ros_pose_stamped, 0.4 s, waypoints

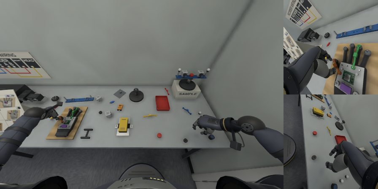R 341 -329 143, 0 -1 -100, 65 76 0, 13, tips 15 27 124, 15 67 125, 6 43 74, -10 40 66, -22 39 59. L 466 604 78, 3 3 -100, -73 -69 -4, 15, tips 15 -26 124, 15 -68 125, 6 -43 73, -10 -40 65, -21 -40 59. Base. Head 0 48. Camera 129 0 689, 67 0 -74, 0 -100 0
right_pose: {position: {x: 0.3408, y: -0.3291, z: 0.1434}, orientation: {x: 0.344, y: 0.939, z: -0.003, w: 0.000}}
right_gripper: {position: 0.0129}
right_thumb: {thumb_x: 0.0147, thumb_y: 0.0272, thumb_z: 0.1239}
right_index: {index_x: 0.0147, index_y: 0.0670, index_z: 0.1250}
right_middle: {middle_x: 0.0065, middle_y: 0.0431, middle_z: 0.0736}
right_ring: {ring_x: -0.0098, ring_y: 0.0402, ring_z: 0.0657}
right_little: {little_x: -0.0217, little_y: 0.0395, little_z: 0.0590}
left_pose: {position: {x: 0.4657, y: 0.6039, z: 0.0785}, orientation: {x: -0.918, y: 0.396, z: -0.005, w: 0.019}}
left_gripper: {position: 0.0152}
left_thumb: {thumb_x: 0.0149, thumb_y: -0.0257, thumb_z: 0.1241}
left_index: {index_x: 0.0155, index_y: -0.0685, index_z: 0.1249}
left_middle: {middle_x: 0.0062, middle_y: -0.0434, middle_z: 0.0734}
left_ring: {ring_x: -0.0101, ring_y: -0.0404, ring_z: 0.0653}
left_little: {little_x: -0.0211, little_y: -0.0395, little_z: 0.0591}
base: {forward: 0.0000, left: 0.0000, turn_left: 0.000}
head: {pan: 0.000, tilt: 0.836}

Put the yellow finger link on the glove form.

right_pose: {position: {x: 0.3404, y: -0.3292, z: 0.1436}, orientation: {x: 0.344, y: 0.939, z: -0.002, w: 0.000}}
right_gripper: {position: 0.0131}
right_thumb: {thumb_x: 0.0148, thumb_y: 0.0270, thumb_z: 0.1239}
right_index: {index_x: 0.0145, index_y: 0.0667, index_z: 0.1250}
right_middle: {middle_x: 0.0063, middle_y: 0.0436, middle_z: 0.0732}
right_ring: {ring_x: -0.0098, ring_y: 0.0402, ring_z: 0.0658}
right_little: {little_x: -0.0215, little_y: 0.0395, little_z: 0.0591}
left_pose: {position: {x: 0.4710, y: 0.5220, z: 0.1067}, orientation: {x: -0.871, y: 0.490, z: -0.005, w: 0.016}}
left_gripper: {position: 0.0148}
left_thumb: {thumb_x: 0.0147, thumb_y: -0.0253, thumb_z: 0.1241}
left_index: {index_x: 0.0154, index_y: -0.0683, index_z: 0.1249}
left_middle: {middle_x: 0.0062, middle_y: -0.0435, middle_z: 0.0736}
left_ring: {ring_x: -0.0102, ring_y: -0.0408, ring_z: 0.0650}
left_little: {little_x: -0.0208, little_y: -0.0396, little_z: 0.0592}
